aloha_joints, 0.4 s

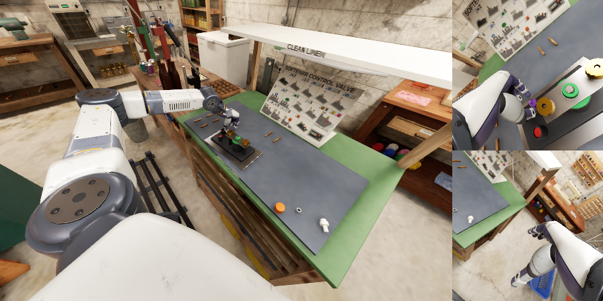R joints 72 111 -22 139 -68 87 -141, 290 -346 1195, 0 0 -100, 100 0 0, 96, tips 15 -12 123, 21 106 124, 4 106 125, -13 107 122, -28 104 102. L joints 83 70 -93 95 78 -45 15, 595 380 925, 0 0 -100, -97 25 0, 13, tips 15 -27 124, 15 -67 126, 6 -43 74, -10 -40 66, -21 -39 59. Torso joints 690. Base. Head 37 47. Camera 114 48 1401, 54 41 -73, 60 -80 0
[1.457, 1.218, -1.632, 1.654, 1.361, -0.779, 0.260, 0.14, 0.015, -0.027, 0.124, 0.015, -0.067, 0.126, 0.006, -0.043, 0.074, -0.010, -0.040, 0.066, -0.021, -0.039, 0.059, 1.257, 1.929, -0.388, 2.431, -1.191, 1.510, -2.467, 1.00, 0.015, -0.012, 0.123, 0.021, 0.106, 0.124, 0.004, 0.106, 0.125, -0.013, 0.107, 0.122, -0.028, 0.104, 0.102, 0.690, 0.000, 0.000, 0.000, 0.646, 0.820]

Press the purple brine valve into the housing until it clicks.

[1.457, 1.218, -1.631, 1.654, 1.362, -0.779, 0.259, 0.00, 0.015, -0.035, 0.124, 0.016, -0.054, 0.126, 0.006, -0.043, 0.073, -0.010, -0.040, 0.066, -0.021, -0.039, 0.060, 1.258, 1.930, -0.388, 2.432, -1.191, 1.510, -2.467, 1.00, 0.015, -0.012, 0.123, 0.021, 0.106, 0.124, 0.004, 0.106, 0.125, -0.013, 0.107, 0.122, -0.028, 0.104, 0.102, 0.690, 0.000, 0.000, 0.000, 0.645, 0.820]
